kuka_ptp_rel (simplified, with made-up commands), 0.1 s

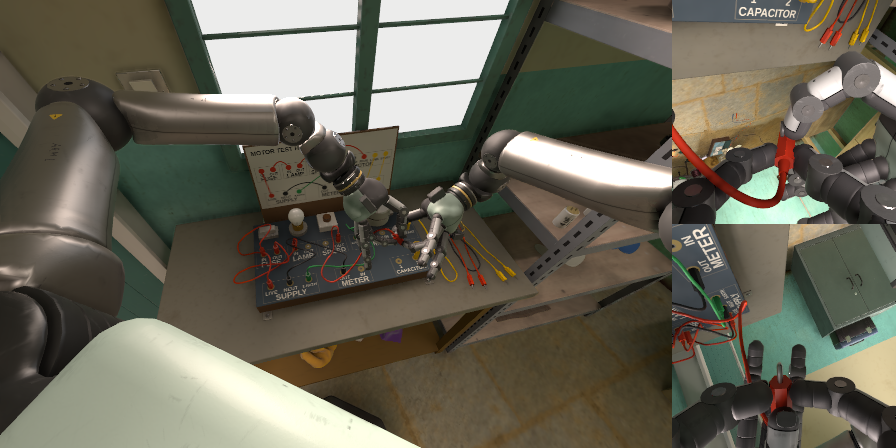R joints 94 11 -117 60 -60 79 -60, 493 27 214, -68 57 -46, -72 -61 33, 9, tips 0 -16 129, 23 95 135, 0 11 131, -23 95 135. L joints 96 50 -102 113 -41 21 -71, 494 41 231, -4 -70 -71, 63 -57 53, 5, tips 0 13 144, 23 -78 145, 0 -10 146, -23 -85 143. Torso joints 782. Base. Head 22 50. Camera 128 30 684, 59 24 -77, 38 -93 0

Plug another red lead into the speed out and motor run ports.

R: GRIP(11.3)
R: SET_thumb({thumb_x 0.0, thumb_y -1.1, thumb_z 0.3})
L: GRIP(0.0)
L: SET_ring({ring_x 0.0, ring_y -0.9, ring_z -0.9})
